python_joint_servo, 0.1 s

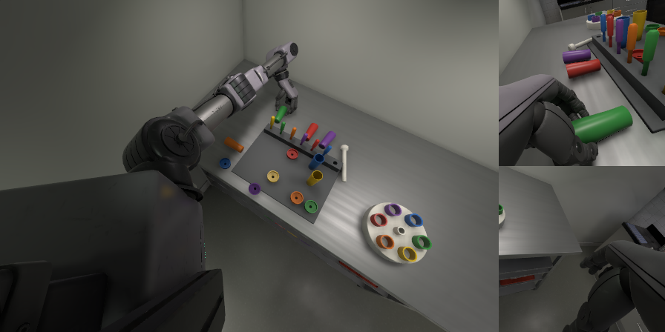R joints -9 120 130 72 -39 61, 486 -386 1139, 0 0 -100, 100 0 0, 96, tips 15 -12 123, 26 105 124, 5 106 125, -16 106 122, -40 102 103. L joints 41 53 34 79 -101 -66, 416 610 883, -25 -32 -91, -79 61 0, 35, tips 15 -21 124, 23 -70 126, 5 -71 125, -11 -41 66, -27 -38 60. Torso joints 680. Base. Head 81 66. Camera 169 59 1530, 6 40 -91, 99 -15 0
right.servo_j([-0.158, 2.094, 2.261, 1.262, -0.682, 1.066])
right.gripper.move(0.096)
right.move_thumb(0.015, -0.012, 0.123)
right.move_index(0.026, 0.105, 0.124)
right.move_middle(0.005, 0.106, 0.125)
right.move_ring(-0.016, 0.106, 0.122)
right.move_little(-0.040, 0.102, 0.103)
left.servo_j([0.711, 0.918, 0.601, 1.376, -1.764, -1.161])
left.gripper.move(0.035)
left.move_thumb(0.015, -0.021, 0.124)
left.move_index(0.023, -0.070, 0.126)
left.move_middle(0.005, -0.071, 0.125)
left.move_ring(-0.011, -0.041, 0.066)
left.move_little(-0.027, -0.038, 0.060)
torso.move(0.680)
base.move(0.000, 0.000, 0.000)
head.move(1.422, 1.153)

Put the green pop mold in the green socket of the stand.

left.servo_j([0.710, 0.919, 0.603, 1.378, -1.763, -1.159])
left.gripper.move(0.018)
left.move_thumb(0.015, -0.022, 0.124)
left.move_index(0.022, -0.065, 0.125)
left.move_middle(0.005, -0.066, 0.125)
left.move_little(-0.027, -0.037, 0.060)
